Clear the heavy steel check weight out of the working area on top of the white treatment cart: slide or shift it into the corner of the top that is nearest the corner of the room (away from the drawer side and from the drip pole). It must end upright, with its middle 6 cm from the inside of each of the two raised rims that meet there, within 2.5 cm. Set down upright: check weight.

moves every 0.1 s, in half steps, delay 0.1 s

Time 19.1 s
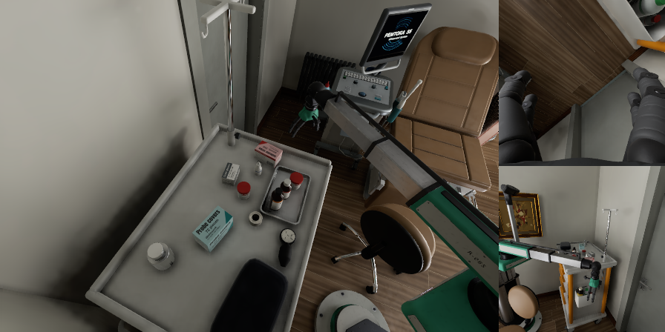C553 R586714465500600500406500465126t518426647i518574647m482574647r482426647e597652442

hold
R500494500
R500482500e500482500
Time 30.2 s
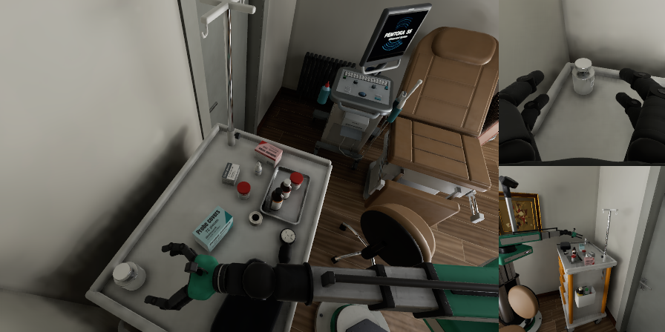C553 R454657277407534512513500599096t518444646i518556646m482556647r482444647e536636268

hold
hold
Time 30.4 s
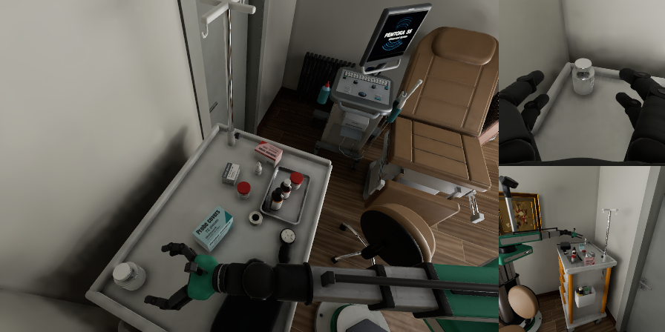C553 R454657277407534512513500599096t518444646i518556646m482556647r482444647e536636268

hold
hold
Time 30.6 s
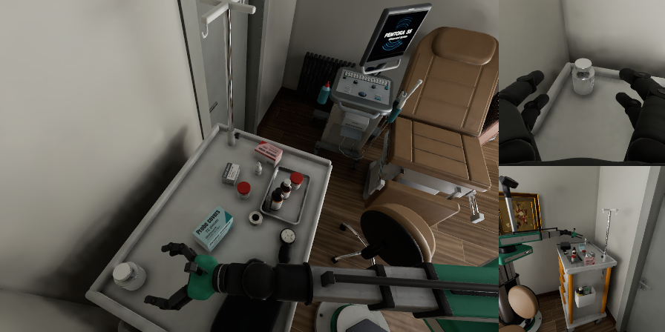C553 R454657277407534512513500599096t518444646i518556646m482556647r482444647e536636268

hold
hold
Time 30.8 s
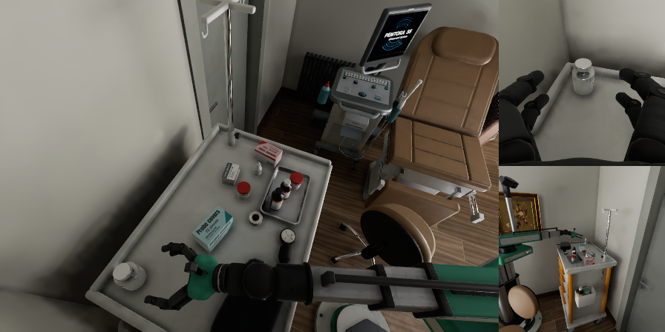C553 R454657277407534512513500599096t518444646i518556646m482556647r482444647e536636268

hold
hold
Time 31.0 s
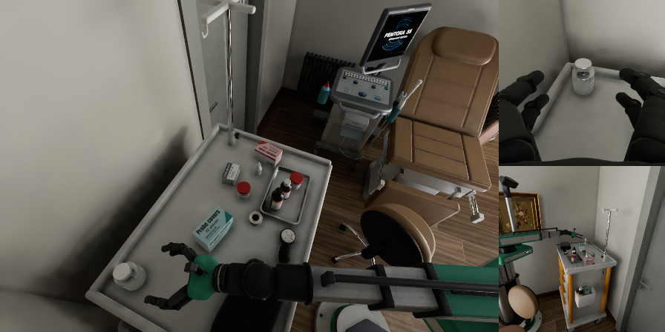C553 R454657277407534512513500599096t518444646i518556646m482556647r482444647e536636268

done
